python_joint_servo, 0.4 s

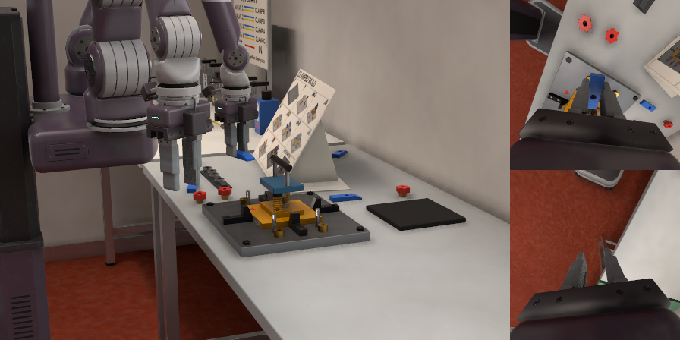R joints 80 6 19 123 0 31 -20, 108 -475 251, 0 -1 -100, 87 49 0, 34. L joints -15 25 25 112 -2 18 -53, 379 107 147, 0 1 -100, 93 36 0, 24. Torso joints 826. Base. Camera -168 -1688 592, 30 92 -26, 95 -32 -1
right.servo_j([1.405, 0.107, 0.324, 2.154, -0.001, 0.548, -0.350])
right.gripper.move(0.034)
left.servo_j([-0.255, 0.445, 0.431, 1.955, -0.032, 0.312, -0.922])
left.gripper.move(0.024)
torso.move(0.826)
base.move(0.000, 0.000, 0.000)

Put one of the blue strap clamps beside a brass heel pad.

right.servo_j([1.406, 0.105, 0.324, 2.156, 0.001, 0.549, -0.352])
left.servo_j([-0.391, 0.608, 0.444, 1.808, 0.010, 0.279, -1.193])
left.gripper.move(0.000)
